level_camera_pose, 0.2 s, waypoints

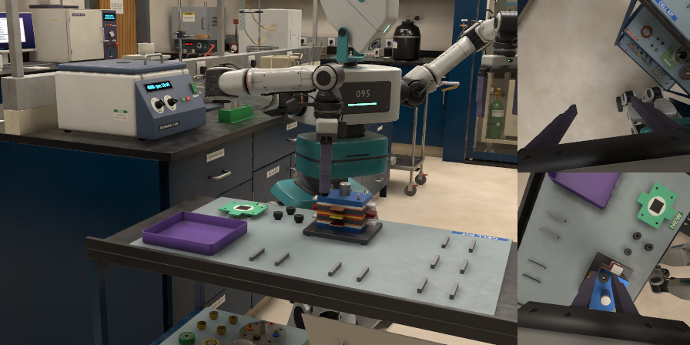R 162 389 1449, 0 100 0, 11 0 99, 37. L 715 265 1842, 0 100 0, -92 0 -40, 128. Base. Camera 521, 0 24 97, 100 -1 0
R541597612500600500511500599037 L679566711500600500408500460128 B500500500

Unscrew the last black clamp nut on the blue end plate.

R541600612500600499512501599037
